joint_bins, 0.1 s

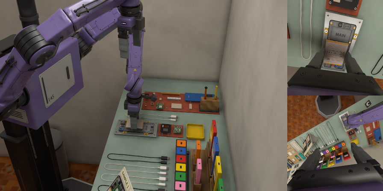R joints 143 -2 76 58 93 134 -169, 419 59 493, 0 0 -100, 0 100 0, 94. L joints 135 26 19 131 -68 -37 -83, 362 201 43, 0 1 -100, 28 -96 -1, 62. Torso joints 749. Base. Camera 837 -819 955, -32 76 -56, 92 39 0

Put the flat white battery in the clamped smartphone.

128 129 128 129 128 128 128 255 127 127 128 128 127 129 129 149 128 128 128 128
